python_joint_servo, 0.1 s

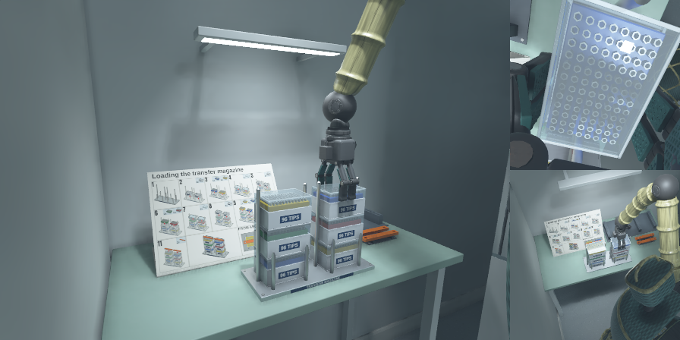R joints 151 13 -6 130 -25 -22 -54, 547 -322 221, -1 -1 -100, -91 41 0, 81. Torso joints 768. Base. Camera 216 389 423, 65 -74 -18, -75 -66 0
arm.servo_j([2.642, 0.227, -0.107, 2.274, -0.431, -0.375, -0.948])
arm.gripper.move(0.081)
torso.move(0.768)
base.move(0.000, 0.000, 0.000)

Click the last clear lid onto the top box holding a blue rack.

arm.servo_j([2.641, 0.224, -0.111, 2.278, -0.433, -0.362, -0.946])
arm.gripper.move(0.095)
